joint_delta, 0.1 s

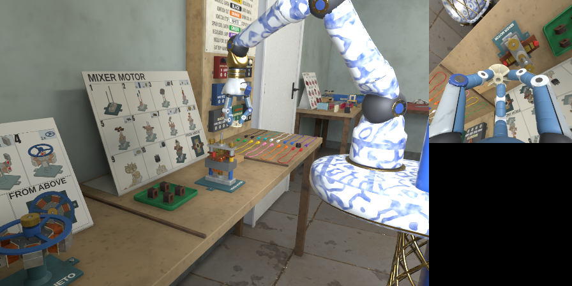R joints -47 34 -60 100 32 64 -45, 514 20 224, 1 -1 -100, 93 37 1, 24, tips 0 -23 146, 19 13 146, -13 8 143. Torso joints 554. Base. Camera 53 994 412, 47 -85 -25, -87 -49 3

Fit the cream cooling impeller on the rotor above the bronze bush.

R478509509443496542558485t500508497i489492494m506496497
